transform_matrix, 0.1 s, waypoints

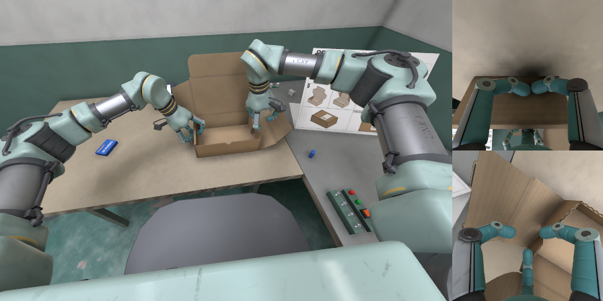R 540 -191 70, 1 -22 -98, -5 97 -22, 43, tips 0 -30 133, 25 15 133, -26 15 133. L 543 67 22, 2 -42 -91, 84 50 -21, 11, tips 0 15 128, 7 -1 125, -15 -9 132. Base. Head -6 52. Camera 99 -7 482, 61 -7 -79, -11 -99 0
right matrix: -0.999 -0.047 0.013 0.540 -0.049 0.975 -0.218 -0.191 -0.002 -0.218 -0.976 0.070; gripper: 0.043; thumb: 0.000 -0.030 0.133; index: 0.025 0.015 0.133; middle: -0.026 0.015 0.133
left matrix: -0.538 0.843 0.025 0.543 0.759 0.497 -0.420 0.067 -0.366 -0.207 -0.907 0.022; gripper: 0.011; thumb: 0.000 0.015 0.128; index: 0.007 -0.001 0.125; middle: -0.015 -0.009 0.132
base: 0.000 0.000 0.000
head: -0.106 0.906

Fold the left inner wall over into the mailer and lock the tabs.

right matrix: -0.999 -0.046 0.014 0.541 -0.048 0.974 -0.220 -0.191 -0.003 -0.220 -0.975 0.067; gripper: 0.045; index: 0.028 0.017 0.135; middle: -0.026 0.016 0.133
left matrix: -0.535 0.845 0.022 0.542 0.763 0.494 -0.417 0.065 -0.363 -0.206 -0.909 0.019; gripper: 0.030; thumb: 0.000 0.022 0.133; index: 0.022 -0.013 0.135; middle: -0.017 -0.010 0.132
base: 0.000 0.000 -0.001
head: -0.110 0.906
